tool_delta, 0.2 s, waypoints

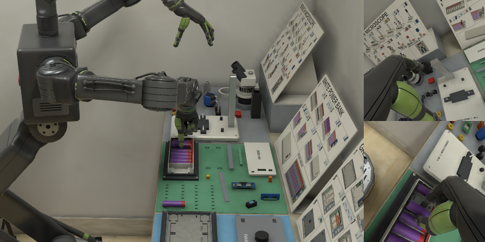R 4 920 1783, -2 96 -27, 2 27 96, 5, tips 15 33 124, 15 62 125, 7 45 63, -10 43 56, -22 42 51. L 42 626 1947, 0 100 0, -98 0 -17, 96, tips 15 12 123, 21 -106 124, 4 -106 125, -13 -107 122, -28 -104 102. Base. Camera 1743, 0 43 90, 100 -1 0

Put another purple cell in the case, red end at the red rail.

R500498500500500500495t501510497i502490497m500500500r500500500l500500500 L500500500500500500500 B500500500
